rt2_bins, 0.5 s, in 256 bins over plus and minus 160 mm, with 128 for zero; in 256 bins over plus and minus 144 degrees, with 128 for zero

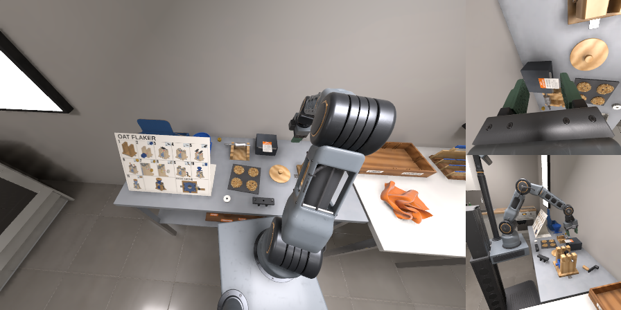R 514 -205 210, 23 -6 -97, -95 18 -24, 56. Base. Head -7 52. Camera 15 158 738, 61 -7 -79, -12 -99 0

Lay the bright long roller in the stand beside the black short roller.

0 170 213 120 128 126 128 102 128 128 128 128 128
